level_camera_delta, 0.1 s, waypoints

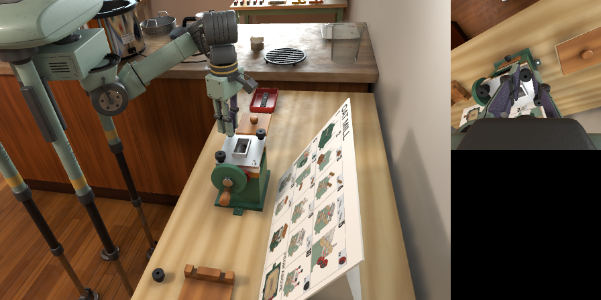R -31 473 740, 0 100 0, 61 0 79, 23. Base. Camera 645, -5 60 80, 100 9 0

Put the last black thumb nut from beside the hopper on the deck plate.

R500501499500560500508 B500500500
